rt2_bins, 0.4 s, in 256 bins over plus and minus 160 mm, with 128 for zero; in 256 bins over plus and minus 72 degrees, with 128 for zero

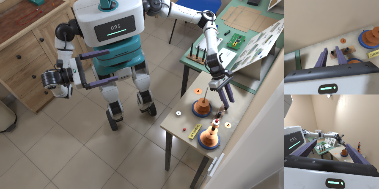R 368 -91 396, 3 100 -7, 97 -5 -24, 128. L 591 441 74, 56 20 -81, 35 -94 0, 35. Base. Camera 1034 -142 1074, -56 14 -82, 36 93 -8

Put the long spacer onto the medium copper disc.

0 128 128 128 128 128 128 0 129 128 103 128 128 128 186 128 128 128
